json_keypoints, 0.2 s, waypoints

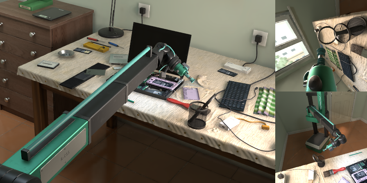R 790 684 205, 62 -63 -46, -31 34 -89, 40. Camera 138 -968 1061, 21 86 -46, 98 -22 5
{"arm": {"points": [714.8, 759.5, 260.2, 798.8, 673.3, 231.6, 780.3, 693.8, 178.3]}}

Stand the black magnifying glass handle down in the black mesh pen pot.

{"arm": {"points": [713.3, 761.1, 263.7, 797.4, 675.0, 235.2, 778.9, 695.4, 182.0]}}
